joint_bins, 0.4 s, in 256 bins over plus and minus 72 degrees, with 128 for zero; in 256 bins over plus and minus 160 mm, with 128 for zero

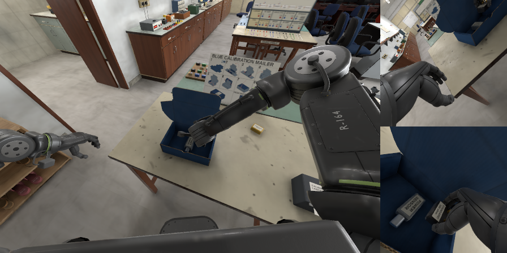R joints 106 18 -132 119 54 -74 134, 465 -84 89, 0 -1 -100, 92 -38 0, 42, tips 12 10 105, 18 65 105, 4 65 105, -11 65 102, -23 61 91. L joints 65 100 -79 124 89 -40 -6, 399 364 151, 0 0 -100, -87 50 0, 36, tips 13 -15 104, 18 -64 105, 3 -64 105, -10 -65 102, -23 -66 92. Torso joints 775. Base. Head -4 50. Camera 129 -3 591, 64 -5 -77, -7 -100 0

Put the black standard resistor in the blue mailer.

116 124 123 119 118 130 134 88 128 128 128 128 128 128 128 128 128 128 128 128 128 128 128 127 128 127 128 127 130 128 114 128 128 128 128 128 128 128 128 128 128 128 128 128 128 128 132 128 128 128 128 128
